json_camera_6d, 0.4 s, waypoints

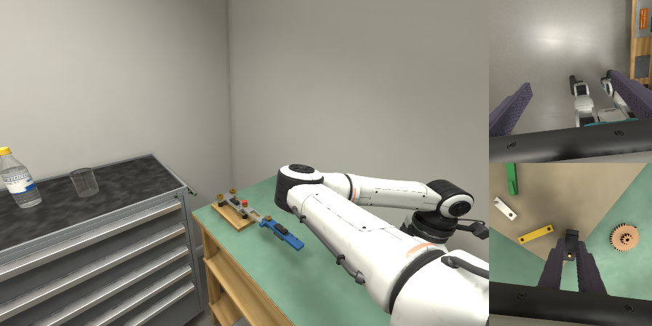R 404 305 521, 0 91 42, -39 39 -83, 19. L -343 192 160, 0 91 42, 77 -27 58, 128. Base. Head -40 25. Camera 561, 0 -91 -42
{"right": {"position": [0.404, 0.305, 0.521], "rotation": [0.920, 0.170, -0.354, -0.393, 0.389, -0.833], "gripper": 0.019}, "left": {"position": [-0.343, 0.192, 0.160], "rotation": [-0.642, -0.325, 0.694, 0.767, -0.272, 0.582], "gripper": 0.128}, "base": [0.000, 0.000, 0.000], "head": [-0.696, 0.437]}

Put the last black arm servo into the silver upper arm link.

{"right": {"position": [0.404, 0.290, 0.514], "rotation": [0.920, 0.171, -0.354, -0.393, 0.388, -0.834], "gripper": 0.000}, "left": {"position": [-0.343, 0.192, 0.160], "rotation": [-0.642, -0.325, 0.694, 0.767, -0.272, 0.582], "gripper": 0.128}, "base": [0.000, 0.000, 0.000], "head": [-0.695, 0.437]}
